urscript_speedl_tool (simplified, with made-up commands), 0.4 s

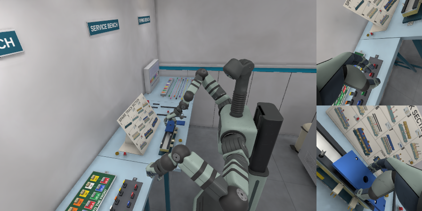R 51 754 1064, 1 100 0, -97 1 26, 53, tips 13 7 105, 20 72 105, 5 72 105, -9 35 47. L -53 691 552, 0 100 0, 76 0 -65, 24, tips 13 -21 104, 19 -57 105, 5 -57 105, -8 -34 55. Base. Camera 842, -3 48 88, 100 6 0

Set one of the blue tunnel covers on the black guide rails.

right: speedl(in_tool([-0.002, 0.000, 0.011, 0.02, 0.01, 0.00]), a=5)
right: rq_move(136)
right: set_thumb([0.000, 0.000, 0.000])
right: set_index([0.000, 0.000, 0.000])
right: set_middle([0.000, 0.000, 0.000])
right: set_ring([0.000, 0.000, 0.000])
left: speedl(in_tool([0.000, 0.000, 0.000, 0.00, 0.00, 0.00]), a=5)
left: rq_move(179)
left: set_thumb([0.000, 0.000, 0.000])
left: set_index([0.000, 0.000, 0.000])
left: set_middle([0.000, 0.000, 0.000])
left: set_ring([0.000, 0.000, 0.000])
set_base([0.000, 0.000, 0.000])
